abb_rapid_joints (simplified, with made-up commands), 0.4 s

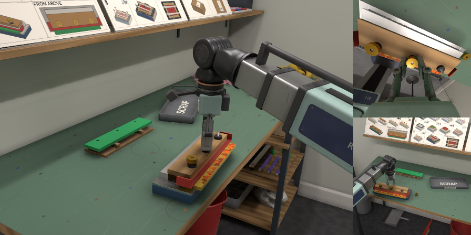R joints 18 104 54 54 0 -104 133, 574 -174 92, 0 0 -100, 48 -88 0, 27. Torso joints 495. Base. Camera 235 565 469, 47 -81 -36, -86 -51 3
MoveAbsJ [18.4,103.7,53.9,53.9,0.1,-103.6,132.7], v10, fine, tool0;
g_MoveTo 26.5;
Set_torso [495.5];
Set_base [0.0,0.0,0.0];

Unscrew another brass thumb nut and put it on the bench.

MoveAbsJ [18.4,103.7,54.1,54.1,0.1,-103.8,70.3], v10, fine, tool0;
g_MoveTo 21.4;
Set_base [0.0,0.1,0.0];
